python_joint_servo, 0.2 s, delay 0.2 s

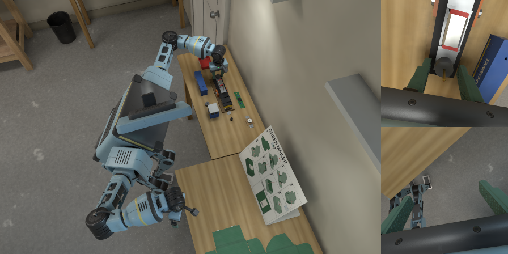R joints 42 113 12 119 121 -98 31, 349 -421 270, 0 0 -100, 0 -100 0, 110. L joints 88 96 -56 109 93 -89 -49, 381 540 90, 1 0 -100, -89 -45 -1, 44. Torso joints 350. Base. Camera 535 -773 1645, -14 50 -86, 98 20 -4
right.servo_j([0.727, 1.970, 0.209, 2.073, 2.116, -1.710, 0.545])
right.gripper.move(0.110)
left.servo_j([1.530, 1.675, -0.986, 1.905, 1.624, -1.550, -0.855])
left.gripper.move(0.044)
torso.move(0.350)
base.move(0.000, 0.000, 0.000)

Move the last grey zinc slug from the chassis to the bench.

right.servo_j([0.728, 1.970, 0.208, 2.073, 2.116, -1.710, 0.545])
left.servo_j([1.530, 1.676, -0.985, 1.906, 1.624, -1.550, -0.854])
left.gripper.move(0.000)
